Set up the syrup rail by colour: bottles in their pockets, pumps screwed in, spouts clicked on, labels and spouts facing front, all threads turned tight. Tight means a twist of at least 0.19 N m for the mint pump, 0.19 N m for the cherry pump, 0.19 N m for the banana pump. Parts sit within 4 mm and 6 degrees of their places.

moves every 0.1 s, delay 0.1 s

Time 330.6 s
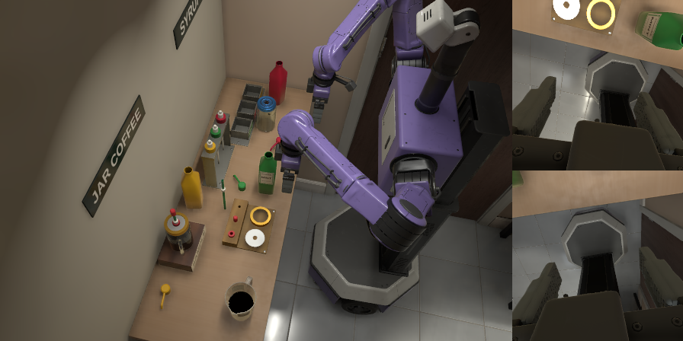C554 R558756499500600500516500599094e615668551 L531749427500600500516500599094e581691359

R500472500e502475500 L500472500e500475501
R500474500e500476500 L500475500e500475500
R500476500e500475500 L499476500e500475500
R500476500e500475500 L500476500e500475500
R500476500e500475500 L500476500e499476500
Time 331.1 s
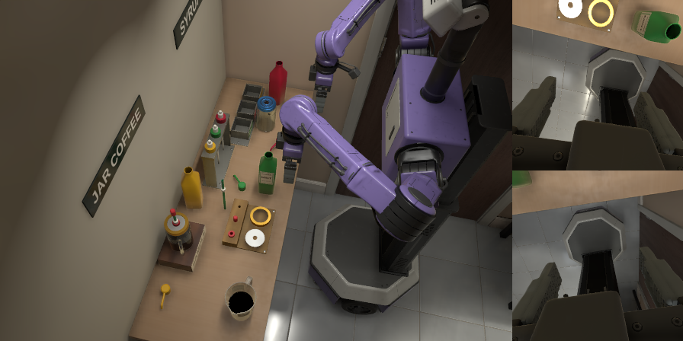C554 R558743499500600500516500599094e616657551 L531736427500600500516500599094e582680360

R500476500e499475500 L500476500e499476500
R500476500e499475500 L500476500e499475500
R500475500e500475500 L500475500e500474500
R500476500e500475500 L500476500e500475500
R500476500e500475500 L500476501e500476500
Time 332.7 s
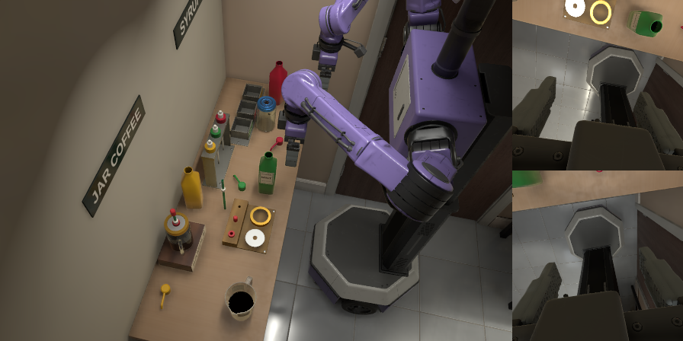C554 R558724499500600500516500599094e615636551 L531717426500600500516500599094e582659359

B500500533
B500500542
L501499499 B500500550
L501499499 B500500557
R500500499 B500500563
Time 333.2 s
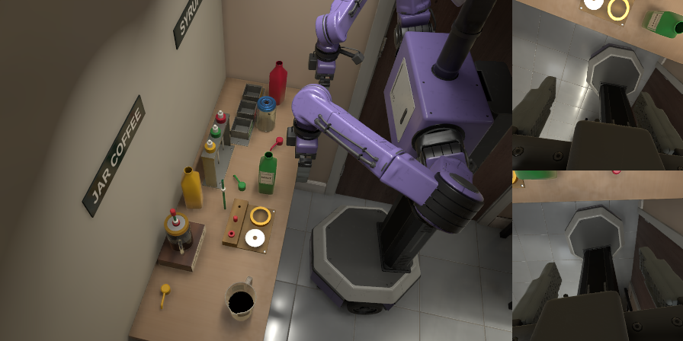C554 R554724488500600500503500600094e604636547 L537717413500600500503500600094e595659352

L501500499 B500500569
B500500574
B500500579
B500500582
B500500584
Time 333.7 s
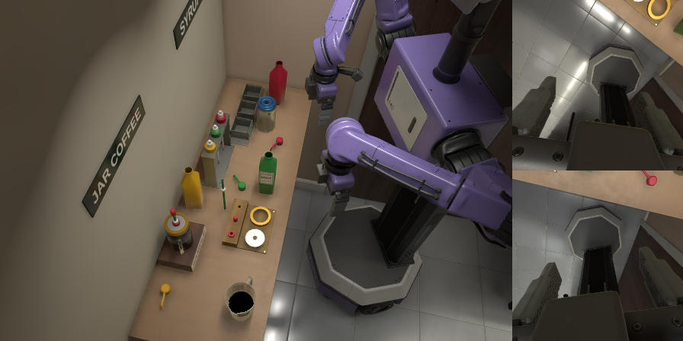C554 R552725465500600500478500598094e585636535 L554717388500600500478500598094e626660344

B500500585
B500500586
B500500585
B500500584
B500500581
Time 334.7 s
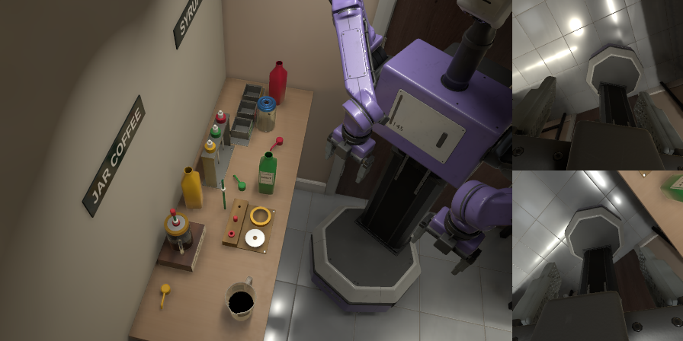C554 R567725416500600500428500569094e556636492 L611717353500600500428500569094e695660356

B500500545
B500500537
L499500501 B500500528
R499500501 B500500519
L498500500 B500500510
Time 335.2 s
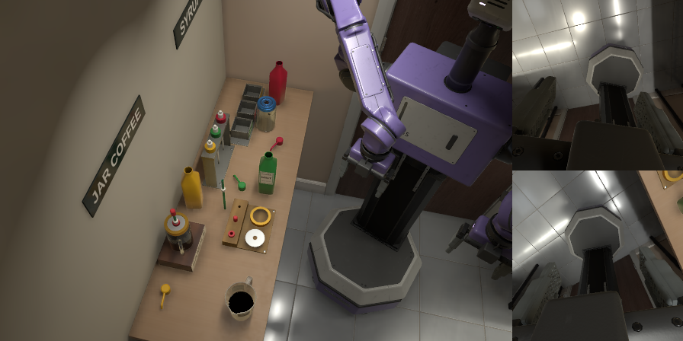C554 R575725405500600500418500557094e553636479 L629717350500600500418500557094e711660365

L498500500
R499500501
hold
hold
hold
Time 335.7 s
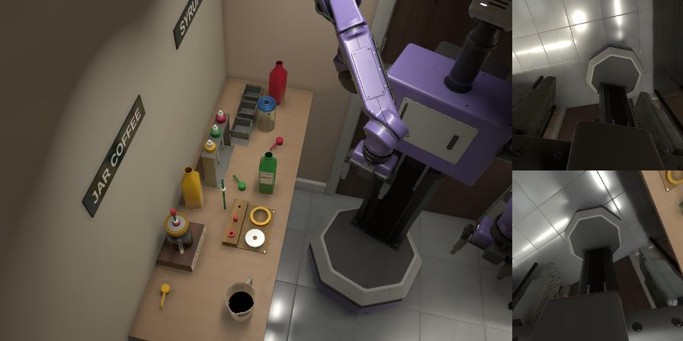C554 R576725404500600500417500556094e552636477 L630717349500600500417500556094e713659366

R495497501500501500500e492503502
R487495501500503500500e482508505
R472497503500506500500e467516509
R457503504500509500500e456525512
R442510506500513500500e450532516
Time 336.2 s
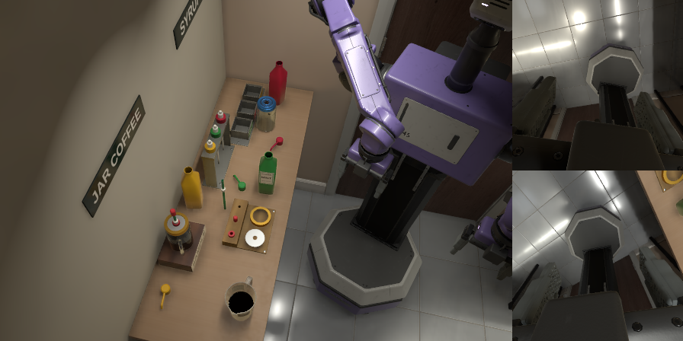C554 R572723404500600500419500559094e547639479 L631717349500600500417500556094e713659366

R432515507500515500500e458530519
R427517509500517501500e470525522
R427518511499517502500e479520523
R429519515499518503500e483519524
R430520519498518504479e485519526
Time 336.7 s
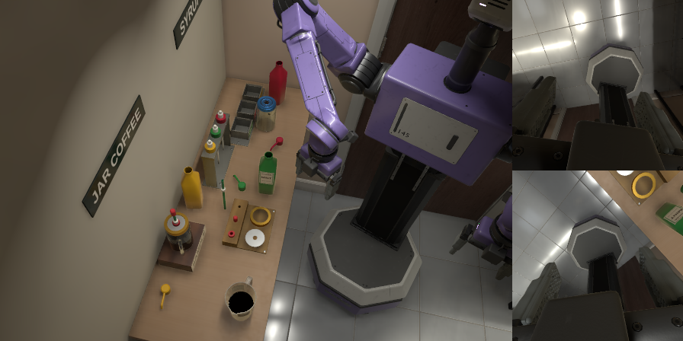C554 R542730408500600499435501576094e529651488 L630717349500600500417500556094e713660366

R430521524498518504500e487520528
R431522527498518505500e488520529
R432523529498518505500e490521527
R433523530498517506500e491521524
R433523531498517506500e493520521
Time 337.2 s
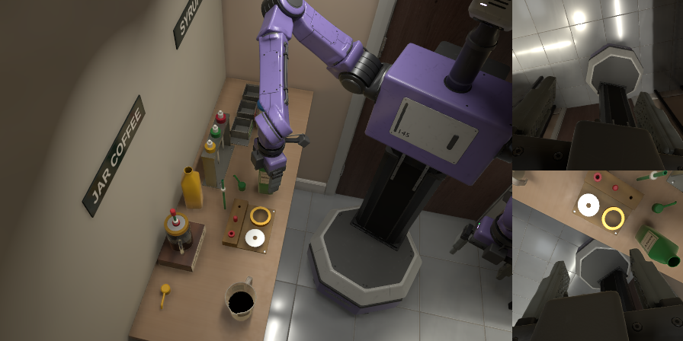C554 R511739418495600497458501591073e523661500 L630717349500600500417500556094e713659366

R433522531499517506500e493519516
R433523531500518504500e493518510
R433523531500518503500e492518505
R434524530500518502500e491518500
R437524529500517502500e490518496
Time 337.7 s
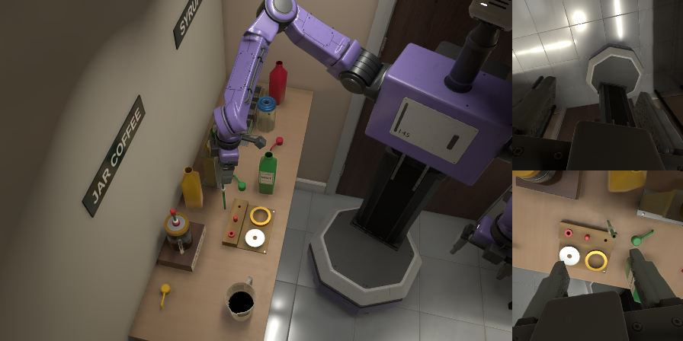C554 R481750432488599498484500599073e519670507 L630717350500600500417500556094e713659366

R444524527500515502500e490517493
R453522523500512501500e491514490
R467520515500509501500e493511490
R479517508500506501500
R490511503
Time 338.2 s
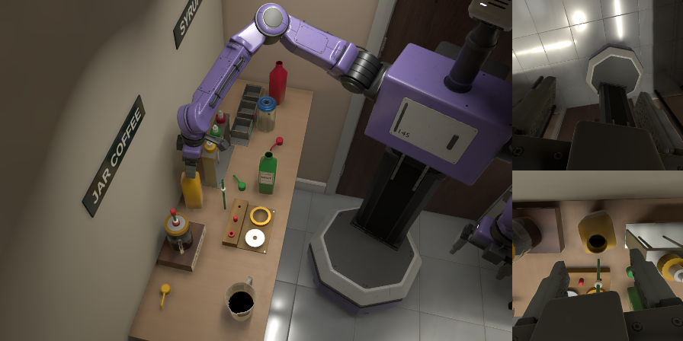C554 R458761443487599501506500600073e515678504 L630717350500600500417500556094e713660366

hold
hold
hold
hold
hold
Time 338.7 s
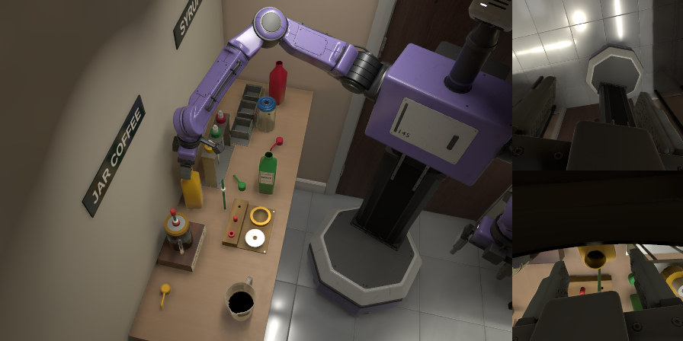C554 R455764444486599501509500600073e514679502 L630717350500600500417500556094e713660366

R500499499
hold
hold
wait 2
Re503486490
R501500500e506474479
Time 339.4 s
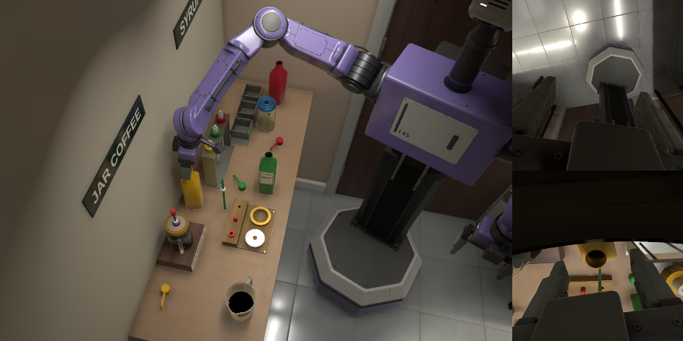C554 R455764444486599501509500600073e514679502 L630717349500600500417500556094e713660366

Re509466470
Re510469466
Re511472464
Re512477462
Re512481462
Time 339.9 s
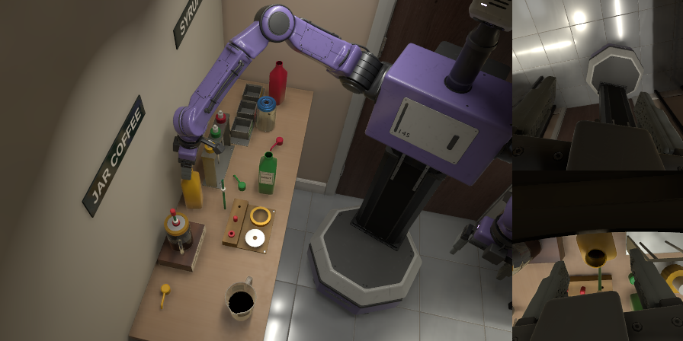C554 R455764444486599501509500600073e518666490 L630717349500600500417500556094e713659366

Re512485462
Re511489468
hold
R500500500
hold
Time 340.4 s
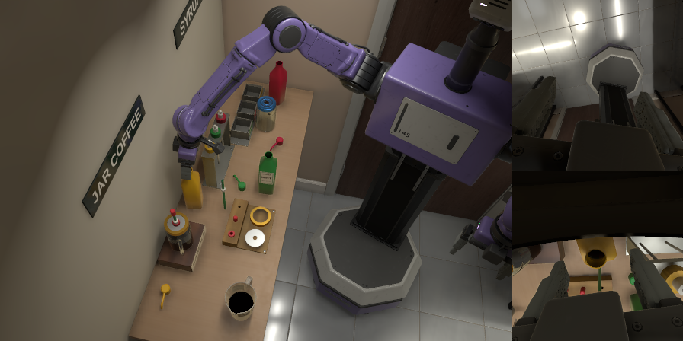C554 R455764444486599501509500600073e523660475 L630717349500600500417500556094e713659366

hold
hold
R500508500500499500500
R500517499500497500500
R500528499500496500500
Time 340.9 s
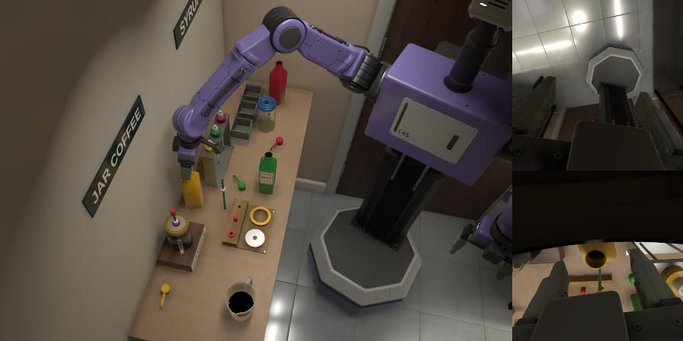C554 R455764444486599501509500600073e523660475 L630717350500600500417500556094e713659366

R500534499500496500500
R500538500
R500538500
R500533500
R500526500
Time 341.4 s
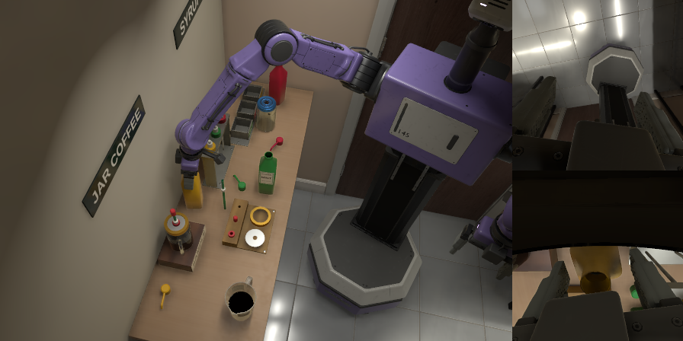C554 R455779443487599501504500600073e518669472 L630717349500600500417500556094e713660366

R500516500
hold
hold
hold
R500500500500500500482
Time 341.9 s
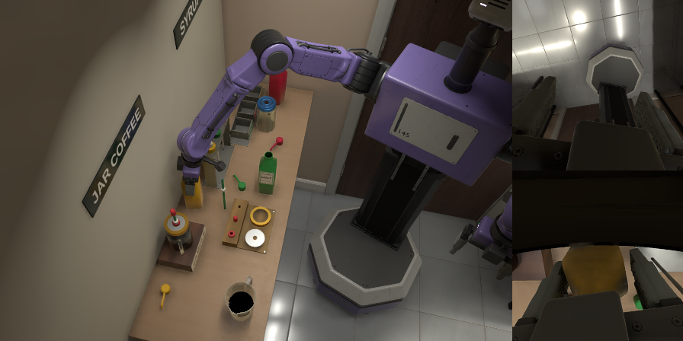C554 R455787443486599501504500600073e516673470 L630717349500600500417500556094e713659366

hold
R500501500
hold
R500501500499500500492
hold
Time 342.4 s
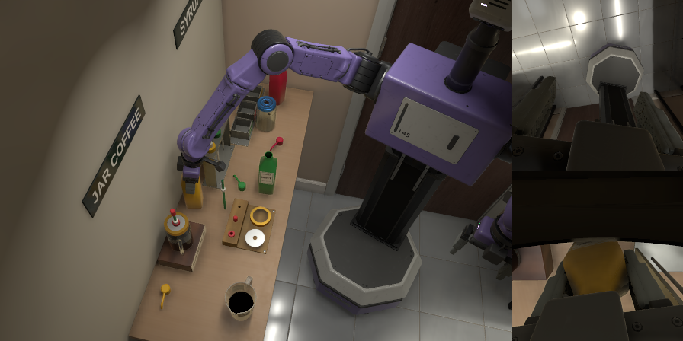C554 R455787443486599501504500600060e516673470 L630717349500600500417500556094e713659366

hold
hold
R501493499500496500500
R502484497500492500500
R504471492500484500500
R507461488500478500500
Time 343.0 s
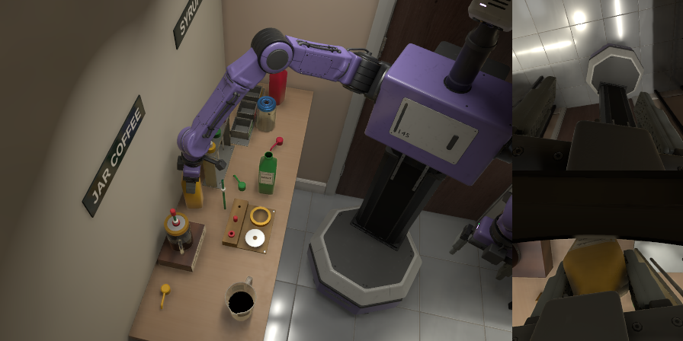C554 R455785443486599500500500600060e516672471 L630717349500600500417500556094e713660366

R510450484500470501500
R512445482499466501500
R513443480499463500500
R513444480500463500500e509484529
R513444479500463500500
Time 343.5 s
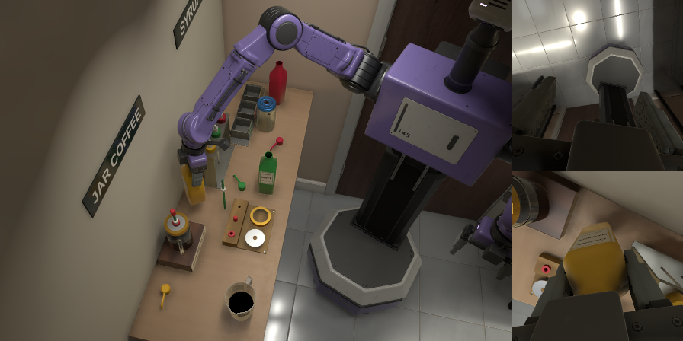C554 R460764436488599494456500590060e521661481 L630717349500600500417500556094e713659366

R514445479500463501500
R516445478499463500500
R519446477499462500500
R522447476499462500500
R525449476500463501500
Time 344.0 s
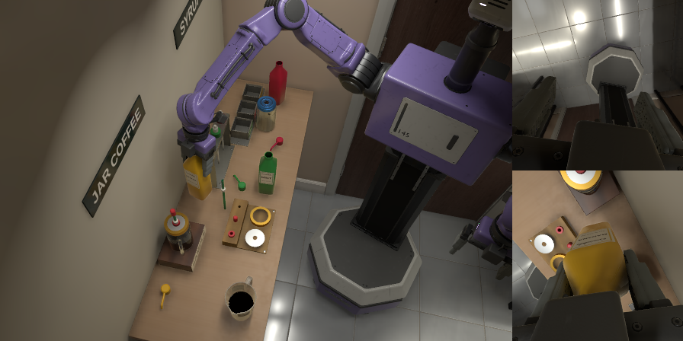C554 R466740427493599488414500550060e525656490 L630717349500600500417500556094e713659366

R526453476500463500500
R526457477500463500500
R523464480499466500500e498502500
R520470483499470500500
R515479487499478500500
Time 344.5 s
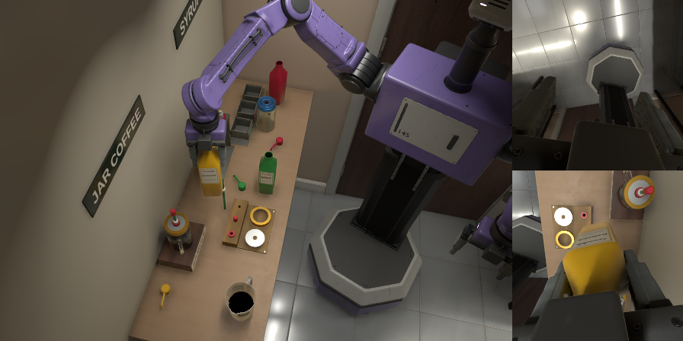C554 R477720417501599487400500495060e526654491 L630717349500600500417500556094e713659366

R511485490499485500500
R506492494
R503495497500497500500
hold
hold
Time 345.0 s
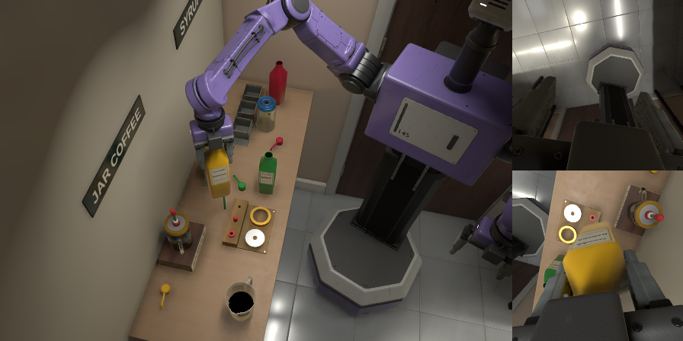C554 R482714413504599486404500472060e526655490 L630717349500600500417500556094e713659366

hold
hold
hold
R502498501
hold
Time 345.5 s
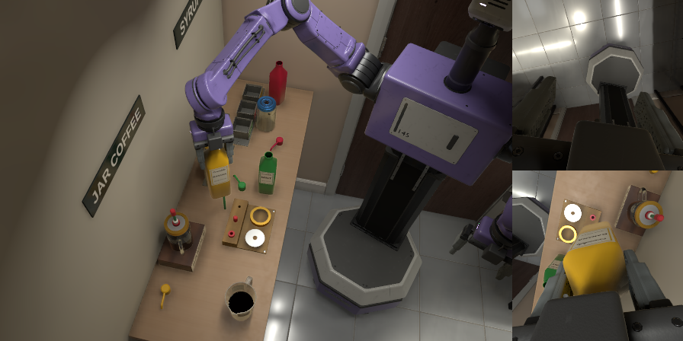C554 R482714413504599487404500472060e526655490 L630717349500600500417500556094e713659366

hold
hold
hold
B500500492
B500500479
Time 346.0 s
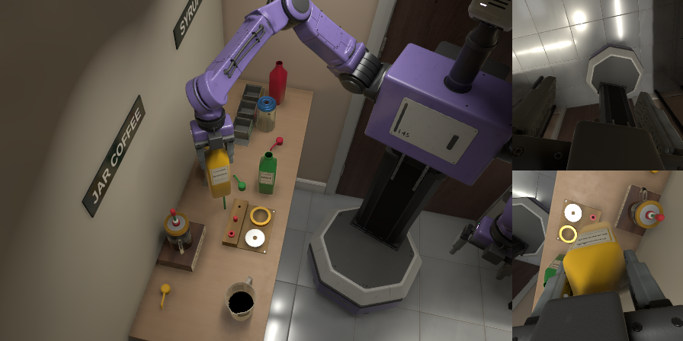C554 R482714413504599487404500472060e526655490 L630717349500600500417500556094e713659366

R500498501 B500500462
R499499503 L499499502 B500500448
L498499502 B500500437
R499499503 B500500429
R500498502 B500500426
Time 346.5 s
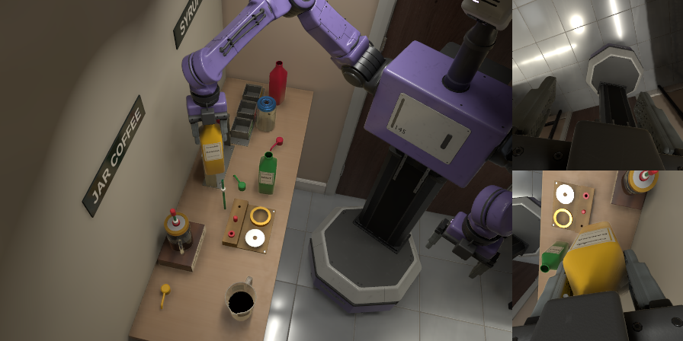C554 R476714436502599486401500486060e531655506 L614717352500600500426500567094e698659357

L501500500 B500500425
L501500500 B500500429
B500500435
B500500446
B500500458
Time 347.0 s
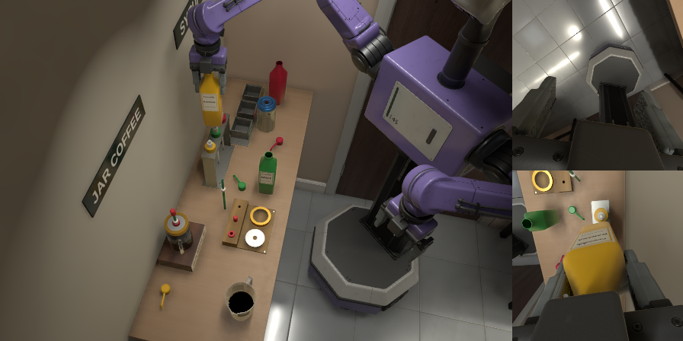C554 R474714480499599486401500512060e545655534 L585717363500600500446500584094e668659346

R502498498 L502500499 B500500473
R502498497 L503500498 B500500488
R501497496
hold
hold
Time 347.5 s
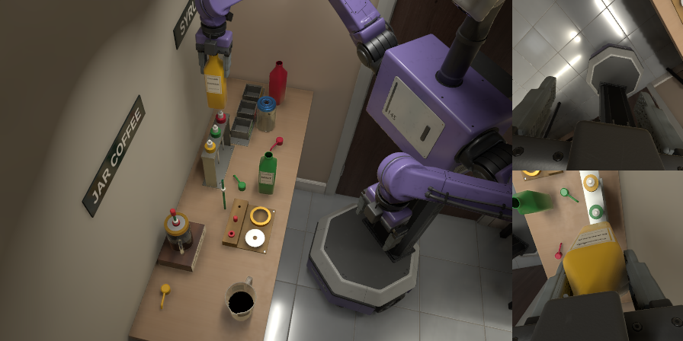C554 R476714495497599486402500521060e551655542 L577717369500600500453500588094e657659345

hold
R501499501
hold
hold
hold
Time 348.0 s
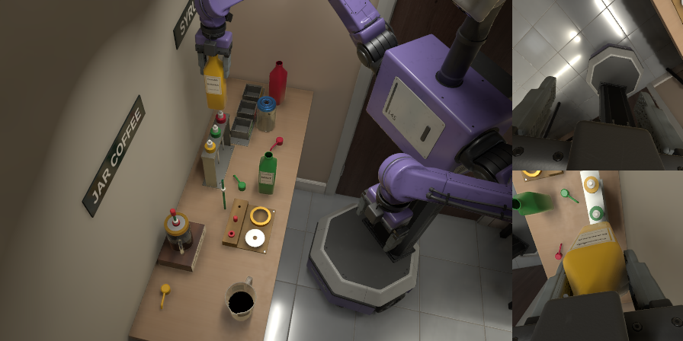C554 R476714494497599486402500521060e551655541 L577717369500600500453500588094e658659345

Re502494494
Re507484482
Re511476471
R501498500e512474463
Re512476460
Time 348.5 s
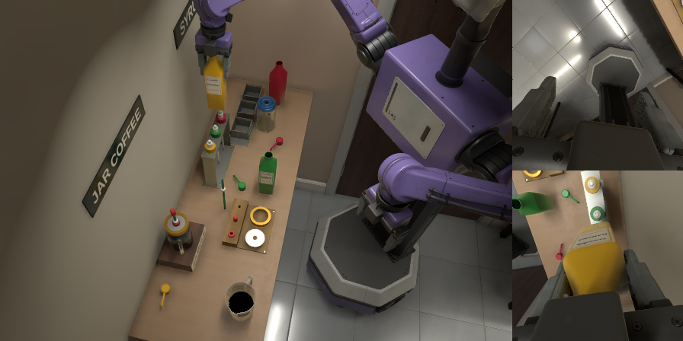C554 R476715494498599486402501520060e553650536 L577717369500600500453500588094e657659345

Re511480457
Re509484455
Re508489454
Re506493455
Re504497467
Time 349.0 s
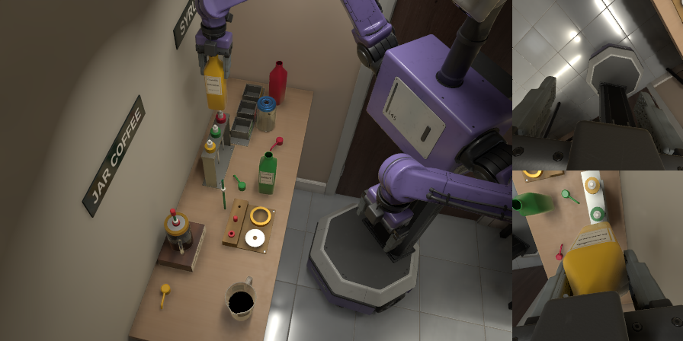C554 R476715494497599486402500521060e558642517 L577717368500600500453500588094e657659345

R501497500
R501498500501500500500
hold
hold
hold
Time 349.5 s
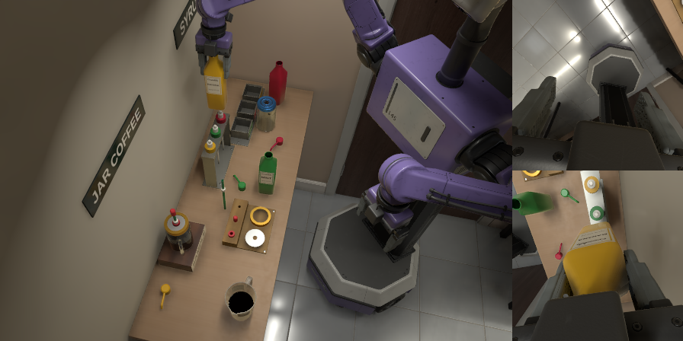C554 R476714494497599487402500521060e559641509 L577717368500600500453500588094e657659345

R502496504499497500500
R504494510499494500500
R508500523500488500500
R511509535500482500500
R515521548500476500500
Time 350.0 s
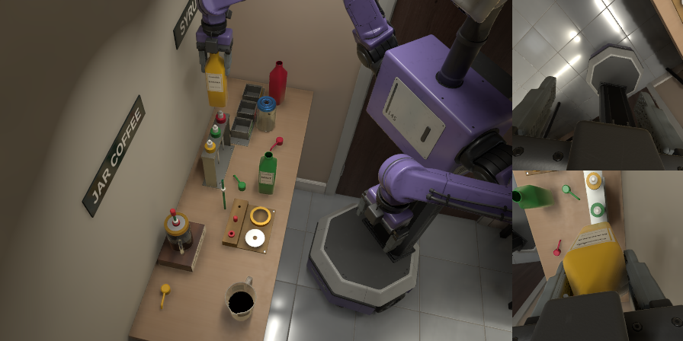C554 R477714497498599486401500514060e560641512 L577717368500600500453500588094e658659345

R517527556499472500500
R519533560500470500500
R520536559500469500500e501508538
R521539557500470500500e498507523
R522540555500470500500e494506508
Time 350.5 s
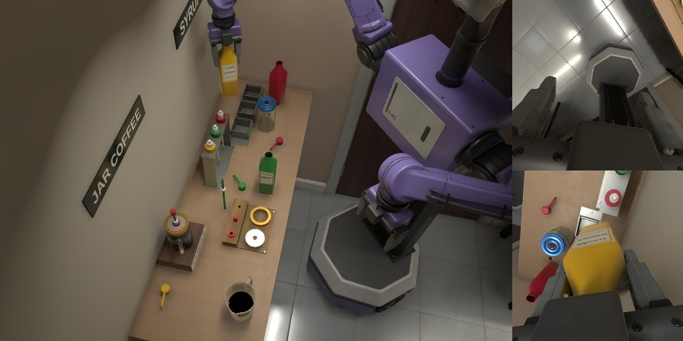C554 R484727522504599487404500471060e561642529 L577717369500600500453500588094e658659345

R521541555501470500500e489507499
R521541555501469500500e485510499
R521541555501469500500e487513511
R520542555501470500500e490517524
R520543554501470500500e493521534
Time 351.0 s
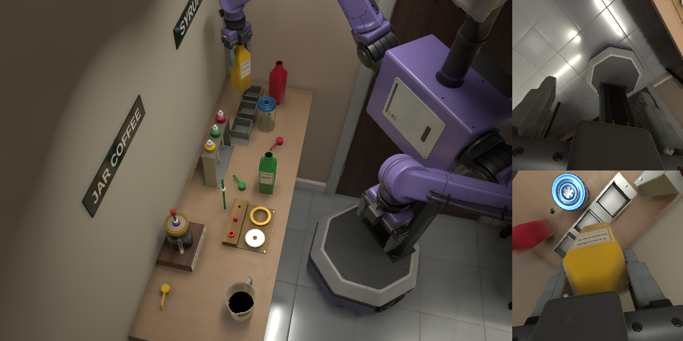C554 R493746547509599490429500430060e556647533 L577717368500600500453500588094e658659345

R519543551500470500500e495524536
R516540543500472500500
R512537533500475500500
R507529521500482501500e498520522
R504522511500488500500e498516516
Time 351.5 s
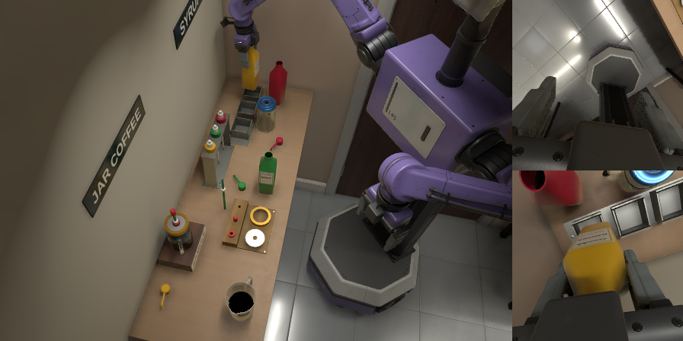C554 R501766568513599495466500406060e553657548 L577717369500600500453500588094e658659345

R501511504
hold
R500499499
hold
hold
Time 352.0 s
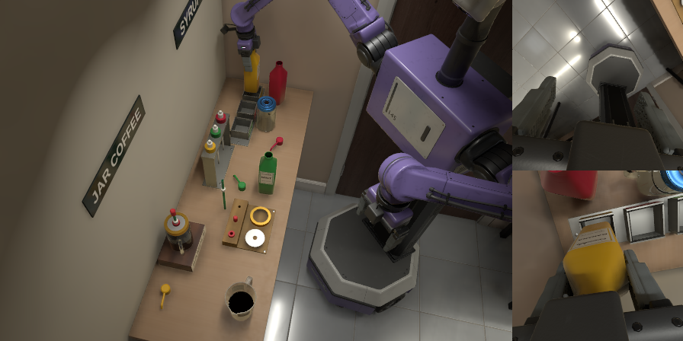C554 R502773571513599497476500403060e553661552 L577717368500600500453500588094e658659345

R502498498500501500500
R503499497500502500500
hold
hold
hold
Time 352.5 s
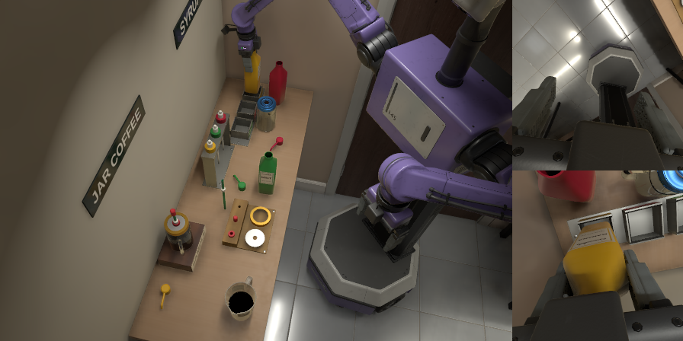C554 R502773571513599496475500403060e553661551 L577717368500600500453500588094e657659345

R501503500500501500500
R501508500
R502515499
R501518499
R501520500
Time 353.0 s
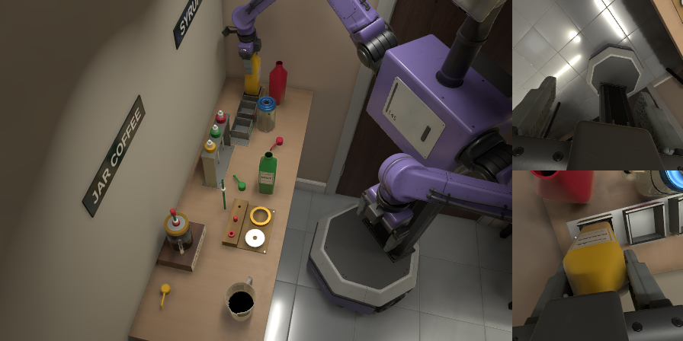C554 R503776571513599496474500404060e552663552 L577717368500600500453500588094e657659345

R500519500
R500516500
R501513499
R501507499
hold
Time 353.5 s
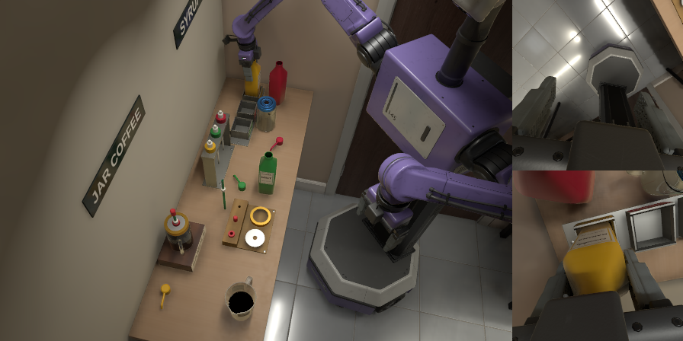C554 R503785571513599496474500404060e549668554 L577717368500600500453500588094e658659345

hold
hold
hold
R500500500499501500515
hold
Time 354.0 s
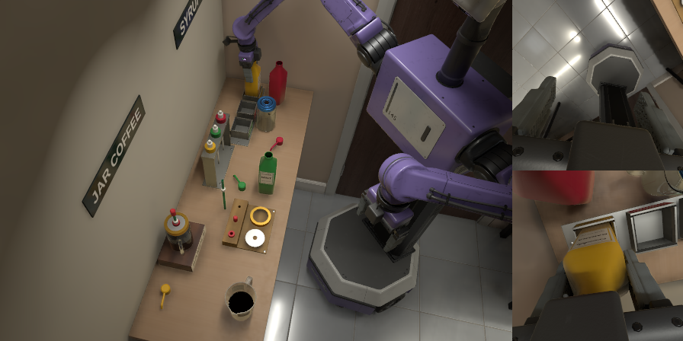C554 R503786571513599496474500404060e549669554 L577717368500600500453500588094e657659345

hold
hold
hold
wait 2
R500491500
R500481500
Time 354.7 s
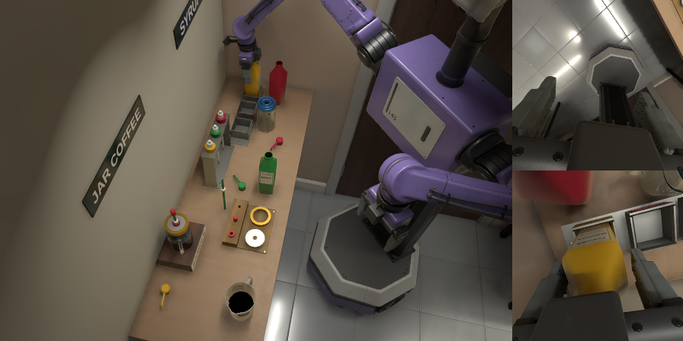C554 R503786570513599495473499404075e549669554 L577717368500600500453500588094e657659345

R500468500501505500500
R501461499501512500500
R500457499501524501500
R500459499501534502505
R501465498503542504500
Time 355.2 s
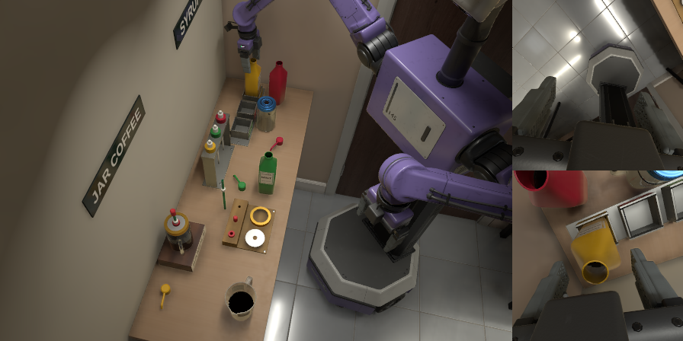C554 R503770570511599494455500411075e553660551 L577717368500600500453500588094e657659345

R504471497506546507500e509469466
R515475492509547507500e507466448
R526476487511547506500e508466437
R536480483512547504500e510471433
R541485484512548503500e508480436
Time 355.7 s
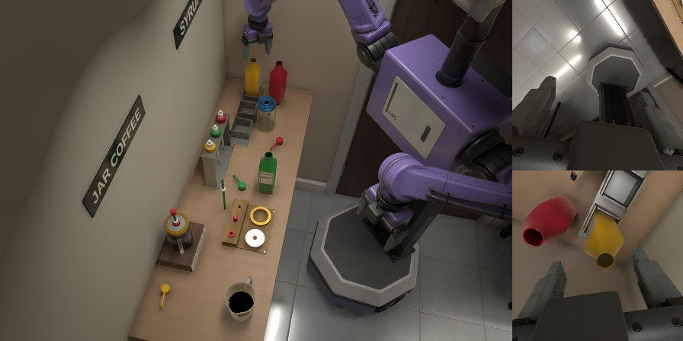C554 R509757567499600503407500463080e558645533 L577717368500600500453500588094e657659345

R541496491509548501500e501492448
R537505499505547499500e492502464
R529515508502544499500e484510483
R523520512500540499500e480513497
R515521511500530499500
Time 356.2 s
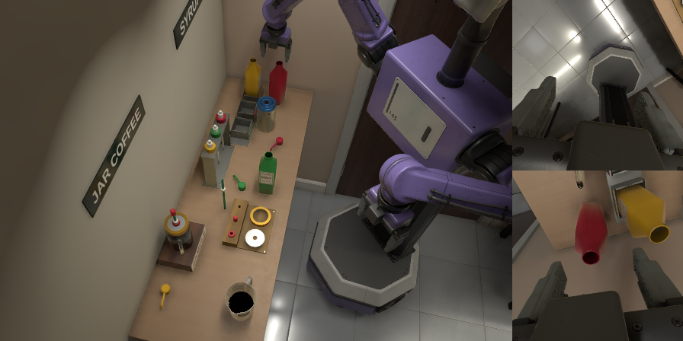C554 R525758565504599513407499536080e558642512 L577717368500600500453500588094e657659345

R509517507500519499500
R504510502500509500500
hold
hold
R500500500
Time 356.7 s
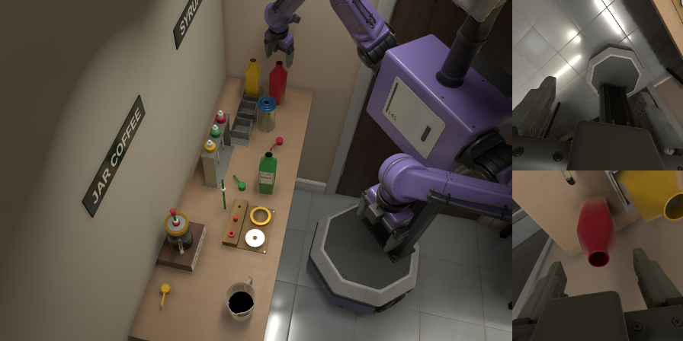C554 R528764568508599512418500557080e552646514 L577717368500600500453500588094e657659345

hold
hold
hold
R499500500
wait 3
R500508501
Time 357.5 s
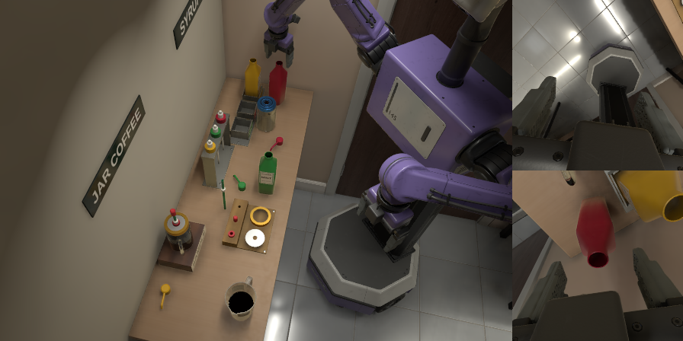C554 R528764568508599512418500557080e552646514 L577717368500600500453500588094e657659345

R500517501
R500528501
R500534500
R500538500
R500538500500501500500
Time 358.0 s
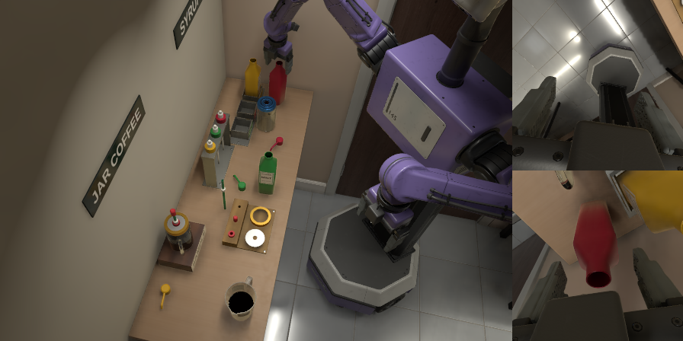C554 R528774568508599512418500557080e548650519 L577717368500600500453500588094e658659345

R500533500
R500526500
R500515500
R500507500
hold
